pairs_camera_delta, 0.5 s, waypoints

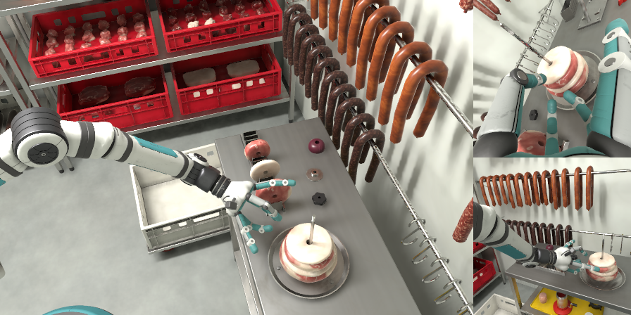R 98 165 1195, 85 53 -2, -21 36 91, 42, tips 0 -29 147, 107 -35 134, 17 24 147, -17 23 146, -104 -34 136. Base. Camera 1163, -6 -64 -77

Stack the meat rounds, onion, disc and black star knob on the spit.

position x=-38 y=-64 z=+22 rotation rx=+32.3 ry=-4.0 rz=+13.2 grip=+2 thumb thumb_x=+0 thumb_y=-1 thumb_z=+0 index index_x=+6 index_y=-2 index_z=-5 middle middle_x=+1 middle_y=+0 middle_z=+0 ring ring_x=-1 ring_y=+1 ring_z=+0 little little_x=-8 little_y=-3 little_z=-6 | base forward=+0 left=+0 turn_left=+0.0
